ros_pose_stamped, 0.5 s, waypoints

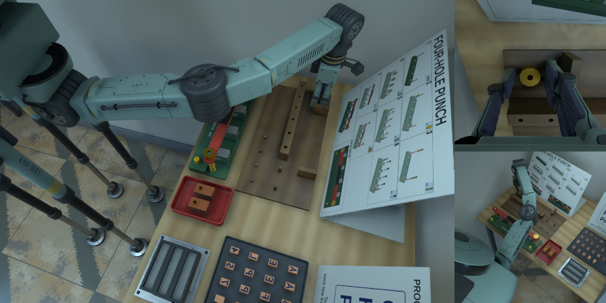R 858 248 29, 0 0 -100, -14 -99 0, 44. Base. Camera 729 -376 687, -15 50 -85, 98 18 -7
pose: {position: {x: 0.8583, y: 0.2475, z: 0.0294}, orientation: {x: 0.997, y: -0.072, z: 0.000, w: 0.001}}
gripper: {position: 0.0442}
base: {forward: 0.0000, left: 0.0000, turn_left: 0.000}

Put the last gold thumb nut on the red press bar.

pose: {position: {x: 0.8583, y: 0.2475, z: 0.0293}, orientation: {x: 0.997, y: -0.072, z: 0.000, w: 0.001}}
gripper: {position: 0.0092}
base: {forward: -0.0001, left: -0.0002, turn_left: 0.000}
